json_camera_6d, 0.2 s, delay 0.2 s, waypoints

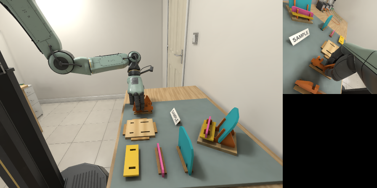R -7 68 704, 6 91 41, 2 41 -91, 1, tips 20 45 148, 30 65 150, 8 65 150, -13 48 74. Camera 1241, -6 -91 -41
{"arm": {"position": [-0.007, 0.068, 0.704], "rotation": [0.998, -0.063, -0.007, 0.019, 0.407, -0.913], "gripper": 0.001, "thumb": [0.020, 0.045, 0.148], "index": [0.030, 0.065, 0.150], "middle": [0.008, 0.065, 0.150], "ring": [-0.013, 0.048, 0.074]}}

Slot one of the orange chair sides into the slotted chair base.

{"arm": {"position": [-0.008, 0.052, 0.691], "rotation": [0.976, -0.137, 0.170, 0.210, 0.372, -0.904], "gripper": 0.000, "thumb": [0.022, 0.062, 0.143], "index": [0.028, 0.058, 0.147], "middle": [0.007, 0.057, 0.146], "ring": [-0.013, 0.049, 0.071]}}
